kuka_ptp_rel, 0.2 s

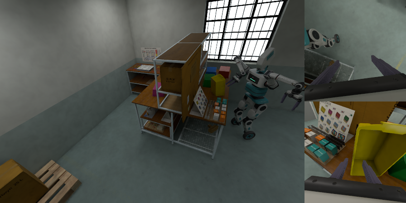R joints 139 17 -117 128 75 -74 117, 471 -78 1112, 75 -10 -66, -11 -99 2, 58. L joints 136 10 79 96 45 86 71, 171 603 1165, 0 0 -100, 0 100 0, 128. Torso joints 386. Base. Camera 1684 1652 2210, 1 -81 -58, -99 7 -11

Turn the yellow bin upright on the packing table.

R: PTP_REL {A1 -2.24, A2 -3.76, A3 -1.57, A4 0.66, A5 -4.87, A6 -1.39, A7 5.95}
R: GRIP(54.0)
